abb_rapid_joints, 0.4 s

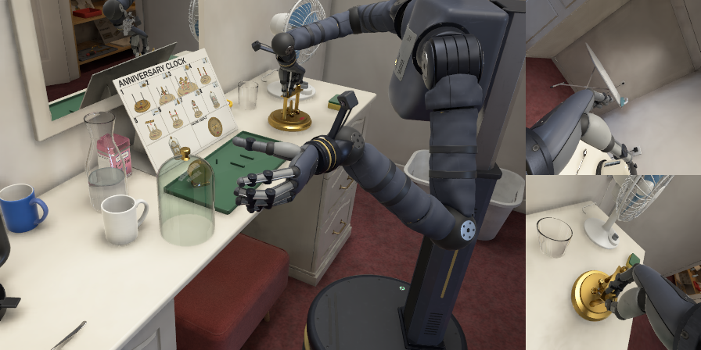R joints 50 66 -67 110 52 -114 149, 411 -430 134, 0 0 -100, -34 -94 0, 8, tips 15 35 124, 24 58 126, 6 59 125, -10 41 56, -22 42 51. L joints -10 25 33 130 -20 -53 138, 447 562 389, 97 20 12, 19 -98 10, 96, tips 15 12 123, 21 -106 124, 4 -106 125, -13 -107 122, -28 -104 102. Torso joints 736. Camera 372 1229 762, 5 -86 -51, -99 -9 5
T_ROB_R: MoveAbsJ [49.8,65.9,-67.0,109.9,52.2,-114.2,149.1], vmax, fine, tool0;
T_ROB_R: g_MoveTo 8.2;
T_ROB_R: Set_thumb [14.8,35.2,124.1];
T_ROB_R: Set_index [23.7,58.2,125.7];
T_ROB_R: Set_middle [6.5,58.6,124.5];
T_ROB_R: Set_ring [-9.9,41.5,56.4];
T_ROB_R: Set_little [-22.0,41.6,51.3];
T_ROB_L: MoveAbsJ [-10.2,24.7,33.2,130.4,-19.8,-52.8,137.8], vmax, fine, tool0;
T_ROB_L: g_MoveTo 96.0;
T_ROB_L: Set_thumb [15.0,12.0,123.1];
T_ROB_L: Set_index [21.1,-105.7,124.2];
T_ROB_L: Set_middle [4.0,-106.2,125.3];
T_ROB_L: Set_ring [-12.6,-106.9,121.5];
T_ROB_L: Set_little [-28.2,-104.4,102.2];
Set_torso [736.2];

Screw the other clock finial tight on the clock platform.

T_ROB_R: MoveAbsJ [53.7,64.8,-70.3,106.9,57.0,-115.5,155.3], vmax, fine, tool0;
T_ROB_R: g_MoveTo 14.0;
T_ROB_R: Set_thumb [15.1,31.4,124.4];
T_ROB_R: Set_index [23.8,61.9,126.0];
T_ROB_R: Set_middle [6.5,62.2,125.1];
T_ROB_R: Set_ring [-10.0,41.2,56.5];
T_ROB_R: Set_little [-21.5,41.3,51.6];
T_ROB_L: MoveAbsJ [-10.1,24.8,33.2,130.4,-19.7,-52.9,137.8], vmax, fine, tool0;
Set_torso [735.4];
